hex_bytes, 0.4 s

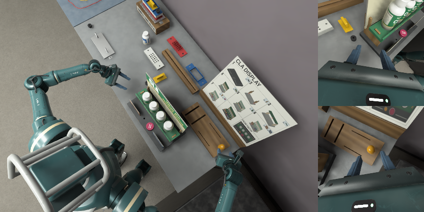R 350 1042 37, 14 84 53, 96 1 -28, 54. L -208 1043 447, 72 66 -21, -27 -1 -96, 56. Base. Camera 2005, -1 96 28, 100 1 0

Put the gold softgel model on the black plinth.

7FF80081E7E77FF80E81F7D97C47EF7F17FE80A7DD800800800
